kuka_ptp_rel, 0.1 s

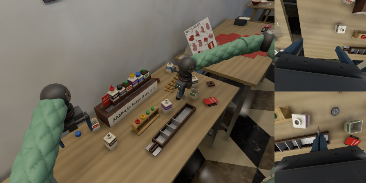R joints 95 42 -95 116 -91 85 -117, 696 -102 126, 7 1 -100, 19 -98 0, 3. L joints 113 71 -101 104 99 -98 32, 711 511 266, 0 0 -100, 0 -100 0, 110. Torso joints 531. Camera 216 522 807, 64 -42 -64, -60 -79 -9

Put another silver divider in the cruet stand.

R: PTP_REL {A1 -0.24, A2 -1.10, A3 -0.26, A4 1.54, A5 -0.69, A6 -0.51, A7 3.15}
R: GRIP(0.0)
L: PTP_REL {A1 -0.11, A2 0.03, A3 -0.06, A4 0.08, A5 -0.09, A6 0.15, A7 0.03}
SET_torso({t1 2.1})
